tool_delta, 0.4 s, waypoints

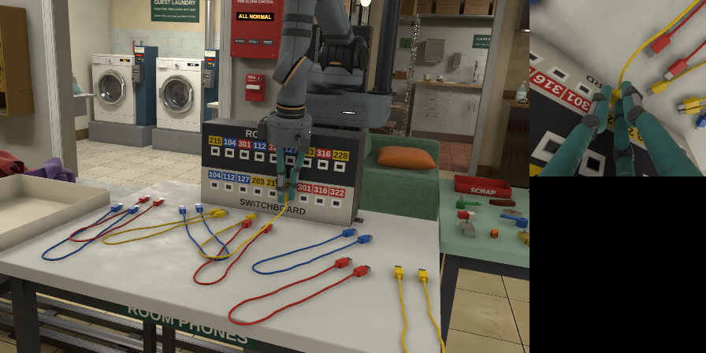R 63 329 1061, 0 99 16, -48 14 -86, 18. Base. Camera 396, 1 26 97, 100 -5 0

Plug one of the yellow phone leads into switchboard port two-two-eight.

R501503498499500500492 B500499500
